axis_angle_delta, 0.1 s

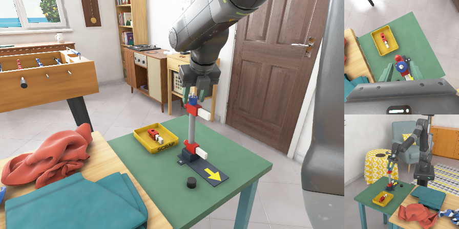R 484 -361 243, 30 -26 -92, -65 -76 0, 46. Base. Camera 183 185 493, 52 -73 -44, -82 -58 -1

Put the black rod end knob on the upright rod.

position: -0.1 0.1 0.6
base: 0.0 0.0 0.0
